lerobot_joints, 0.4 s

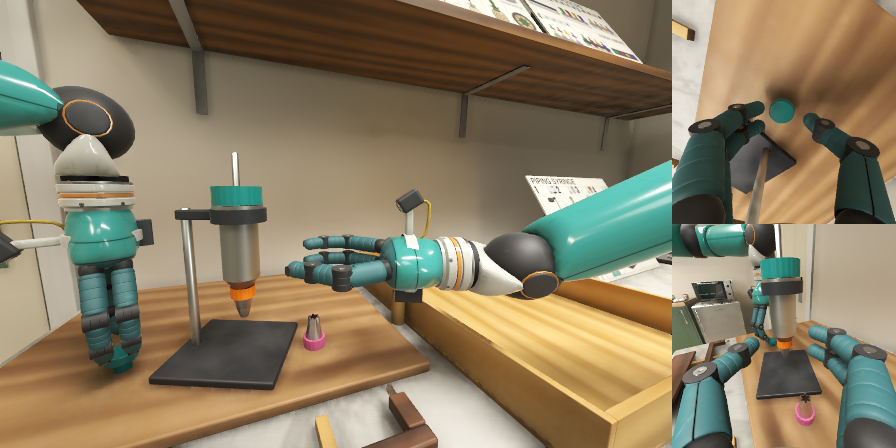R joints 81 66 -97 108 57 33 108, 476 -32 142, 28 96 -1, 96 -28 0, 54, tips 0 -36 146, 12 35 146, -12 35 146. L joints 91 59 -80 95 93 -80 -93, 498 193 58, 0 0 -100, 85 53 0, 42, tips 0 30 146, 12 -29 147, -12 -29 147. Torso joints 473. Base. Head -10 8. Camera 199 -16 225, 98 -17 -14, -17 -99 0
{"right_j1.pos": 80.9, "right_j2.pos": 66.3, "right_j3.pos": -97.2, "right_j4.pos": 107.9, "right_j5.pos": 57.4, "right_j6.pos": 33.0, "right_j7.pos": 108.0, "right_grip.pos": 43, "right_thumb_x.pos": 0.0, "right_thumb_y.pos": -36.5, "right_thumb_z.pos": 145.6, "right_index_x.pos": 11.5, "right_index_y.pos": 34.5, "right_index_z.pos": 146.1, "right_middle_x.pos": -11.5, "right_middle_y.pos": 34.6, "right_middle_z.pos": 146.0, "left_j1.pos": 91.0, "left_j2.pos": 58.8, "left_j3.pos": -80.0, "left_j4.pos": 94.8, "left_j5.pos": 93.2, "left_j6.pos": -80.4, "left_j7.pos": -93.0, "left_grip.pos": 34, "left_thumb_x.pos": 0.0, "left_thumb_y.pos": 30.4, "left_thumb_z.pos": 145.6, "left_index_x.pos": 11.5, "left_index_y.pos": -29.3, "left_index_z.pos": 146.9, "left_middle_x.pos": -11.5, "left_middle_y.pos": -29.1, "left_middle_z.pos": 146.7, "t1.pos": 472.9, "forward.pos": 0.0, "left.pos": 0.0, "turn_left.pos": 0.0, "pan.pos": -9.9, "tilt.pos": 8.0}

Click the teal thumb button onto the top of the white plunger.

{"right_j1.pos": 80.9, "right_j2.pos": 66.3, "right_j3.pos": -97.2, "right_j4.pos": 107.9, "right_j5.pos": 57.4, "right_j6.pos": 33.0, "right_j7.pos": 108.0, "right_grip.pos": 43, "right_thumb_x.pos": 0.0, "right_thumb_y.pos": -37.0, "right_thumb_z.pos": 144.8, "right_index_x.pos": 11.5, "right_index_y.pos": 34.9, "right_index_z.pos": 146.2, "right_middle_x.pos": -11.5, "right_middle_y.pos": 35.0, "right_middle_z.pos": 146.1, "left_j1.pos": 89.0, "left_j2.pos": 57.7, "left_j3.pos": -80.6, "left_j4.pos": 94.3, "left_j5.pos": 91.3, "left_j6.pos": -78.5, "left_j7.pos": -92.8, "left_grip.pos": 27, "left_thumb_x.pos": 0.0, "left_thumb_y.pos": 27.3, "left_thumb_z.pos": 146.1, "left_index_x.pos": 11.5, "left_index_y.pos": -25.7, "left_index_z.pos": 146.4, "left_middle_x.pos": -11.5, "left_middle_y.pos": -26.5, "left_middle_z.pos": 147.2, "t1.pos": 472.9, "forward.pos": 0.0, "left.pos": 0.0, "turn_left.pos": 0.0, "pan.pos": -9.9, "tilt.pos": 8.0}
